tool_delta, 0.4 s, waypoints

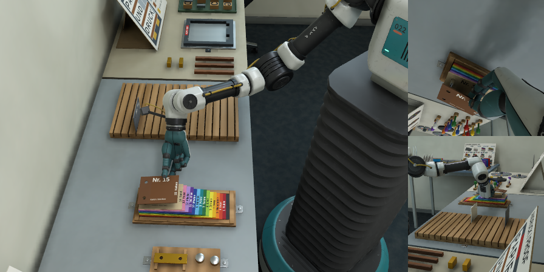R -114 955 718, -17 17 -97, 14 98 14, 0, tips 15 41 124, 23 53 125, 6 54 125, -10 43 56, -22 41 51. Base. Camera 1853, 0 74 68, 100 0 0

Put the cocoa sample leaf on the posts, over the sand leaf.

R502512502t503518492i498488495m500492496r500500500l500500500 B500500500
